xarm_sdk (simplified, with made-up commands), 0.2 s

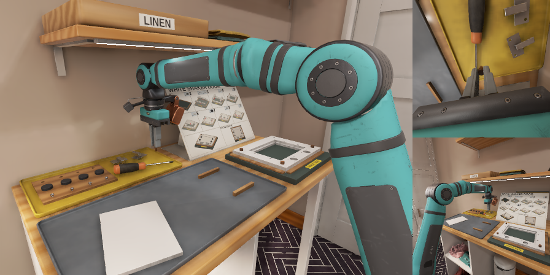R 705 452 86, 0 1 -100, 83 55 0, 11. Base. Camera -92 430 352, 94 -18 -30, -19 -98 1
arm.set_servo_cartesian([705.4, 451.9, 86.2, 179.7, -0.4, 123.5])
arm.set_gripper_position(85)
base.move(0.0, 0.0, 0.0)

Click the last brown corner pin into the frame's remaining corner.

arm.set_servo_cartesian([725.6, 375.8, 86.6, 179.8, -0.1, 123.5])
arm.set_gripper_position(0)
base.move(-0.1, 0.1, 0.0)
